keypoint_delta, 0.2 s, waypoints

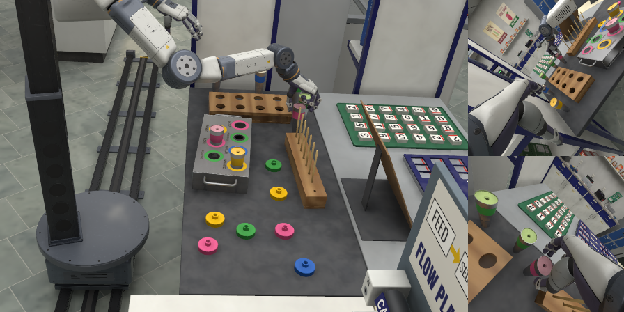R 284 849 1530, 0 100 0, 98 0 22, 56, tips 15 12 124, 23 82 125, 6 82 125, -10 40 66, -21 39 60. L -131 724 1759, 27 96 8, -92 23 32, 96, tips 15 12 123, 21 -106 124, 4 -106 125, -13 -107 122, -28 -104 102. Base. Camera 953, 4 57 82, 100 -7 0

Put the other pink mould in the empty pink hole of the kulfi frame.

R500503501511501502488500496t500509500i500491500m500491500r500500500l500500500 L500499500 B500500500
